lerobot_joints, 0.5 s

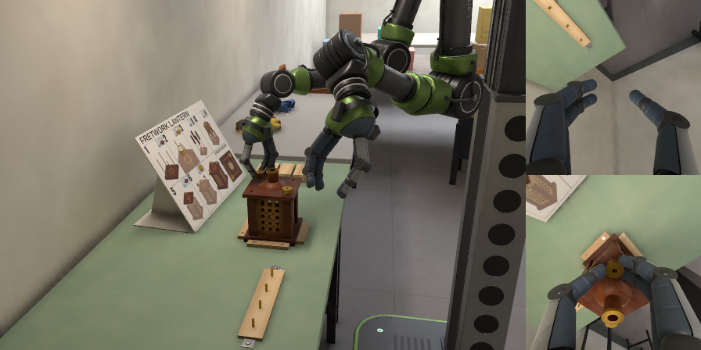R joints -36 14 76 13 -53 159, 506 115 940, 0 0 -100, -60 -80 0, 17, tips 0 -18 145, 12 16 146, -12 17 147. L joints 46 -14 129 -47 -89 -86, 272 558 1105, 25 43 -87, -78 62 9, 46, tips 0 32 146, 12 -31 146, -12 -31 147. Torso joints 810. Base. Camera 197 1335 1441, 22 -90 -38, -97 -23 -3
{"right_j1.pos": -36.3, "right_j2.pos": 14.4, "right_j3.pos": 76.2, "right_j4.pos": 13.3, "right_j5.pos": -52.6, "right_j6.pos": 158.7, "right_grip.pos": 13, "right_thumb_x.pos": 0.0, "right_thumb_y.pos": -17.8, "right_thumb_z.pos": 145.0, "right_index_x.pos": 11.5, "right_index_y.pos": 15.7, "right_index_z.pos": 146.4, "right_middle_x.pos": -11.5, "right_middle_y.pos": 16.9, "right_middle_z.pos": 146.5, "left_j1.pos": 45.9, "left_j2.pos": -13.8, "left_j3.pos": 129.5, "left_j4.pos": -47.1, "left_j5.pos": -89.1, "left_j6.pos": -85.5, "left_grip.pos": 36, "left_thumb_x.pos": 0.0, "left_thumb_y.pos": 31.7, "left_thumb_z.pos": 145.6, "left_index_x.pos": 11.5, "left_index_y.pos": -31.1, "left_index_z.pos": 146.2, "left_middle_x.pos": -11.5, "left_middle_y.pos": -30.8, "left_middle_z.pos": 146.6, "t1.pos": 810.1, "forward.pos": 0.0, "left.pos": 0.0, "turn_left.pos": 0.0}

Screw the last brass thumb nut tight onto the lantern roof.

{"right_j1.pos": -33.2, "right_j2.pos": 17.1, "right_j3.pos": 73.2, "right_j4.pos": 30.8, "right_j5.pos": -63.9, "right_j6.pos": 126.4, "right_grip.pos": 19, "right_thumb_x.pos": 0.0, "right_thumb_y.pos": -21.0, "right_thumb_z.pos": 145.1, "right_index_x.pos": 11.5, "right_index_y.pos": 19.2, "right_index_z.pos": 146.6, "right_middle_x.pos": -11.5, "right_middle_y.pos": 20.3, "right_middle_z.pos": 146.9, "left_j1.pos": 45.8, "left_j2.pos": -13.7, "left_j3.pos": 129.4, "left_j4.pos": -47.1, "left_j5.pos": -89.1, "left_j6.pos": -85.5, "left_grip.pos": 36, "left_thumb_x.pos": 0.0, "left_thumb_y.pos": 31.6, "left_thumb_z.pos": 145.7, "left_index_x.pos": 11.5, "left_index_y.pos": -30.5, "left_index_z.pos": 146.1, "left_middle_x.pos": -11.5, "left_middle_y.pos": -30.7, "left_middle_z.pos": 146.5, "t1.pos": 810.1, "forward.pos": -0.2, "left.pos": 0.0, "turn_left.pos": 0.0}
